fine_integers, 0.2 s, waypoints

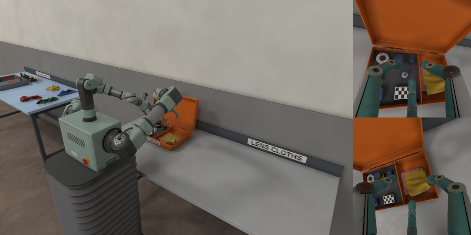R 660 -5 238, 53 5 -85, -62 -66 -43, 73, tips 0 -45 146, 39 22 146, -38 22 146. L 683 191 212, 73 -18 -66, 33 -75 57, 46, tips 0 31 146, 27 -16 147, -27 -15 147. Base. Camera -557 -964 966, 72 54 -43, 60 -80 1
65982,-484,23767,-25442,11293,-6924,7314,0,-4492,14618,3851,2216,14650,-3846,2210,14610,68297,19121,21198,23990,7694,9726,4618,0,3107,14646,2710,-1563,14683,-2683,-1534,14655,0,0,0

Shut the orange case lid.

65899,1891,27178,-25763,9845,-7896,7347,0,-4517,14621,3854,2228,14640,-3874,2237,14615,69813,20599,22922,22813,5706,11332,4608,0,3105,14730,2661,-1598,14602,-2646,-1518,14717,3,10,0
